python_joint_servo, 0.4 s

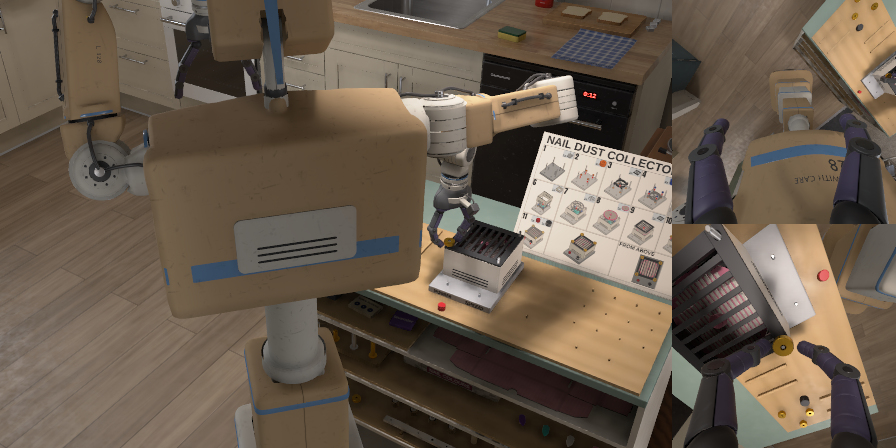R joints 74 71 -103 116 -67 -16 30, 261 -415 129, -1 0 -100, -21 98 1, 31, tips 0 -24 146, 0 23 146. L joints 158 2 -108 93 -71 67 -89, 275 72 559, 0 0 -100, 0 -100 0, 126, tips 0 75 146, 0 -74 147. Torso joints 701. Base. Camera -1074 140 1148, 81 -17 -56, -22 -97 -2
right.servo_j([1.298, 1.240, -1.792, 2.027, -1.171, -0.281, 0.525])
right.gripper.move(0.031)
right.move_thumb(0.000, -0.024, 0.146)
right.move_index(0.000, 0.023, 0.146)
left.servo_j([2.755, 0.036, -1.891, 1.617, -1.232, 1.169, -1.551])
left.gripper.move(0.126)
left.move_thumb(0.000, 0.075, 0.146)
left.move_index(0.000, -0.074, 0.147)
torso.move(0.701)
base.move(0.000, 0.000, 0.000)

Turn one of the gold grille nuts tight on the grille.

right.servo_j([1.332, 1.243, -1.834, 2.035, -1.158, -0.280, -0.390])
right.move_index(0.000, 0.024, 0.146)
left.servo_j([2.756, 0.035, -1.893, 1.616, -1.232, 1.171, -1.552])
